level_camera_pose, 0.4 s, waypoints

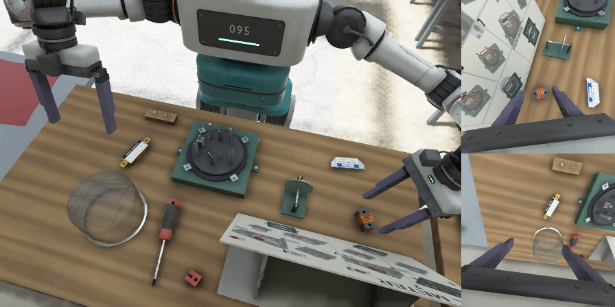R -320 499 405, -5 94 -33, 97 -3 -23, 128. L 344 628 250, -41 91 -7, -14 1 99, 74. Base. Camera 1586, 1 84 54, 100 -1 0
R420625351495594467597497477128 L586657312459591493486501599074 B500500500

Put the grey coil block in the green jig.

R418628352486592464593500463128 L586660312461592494486500599074
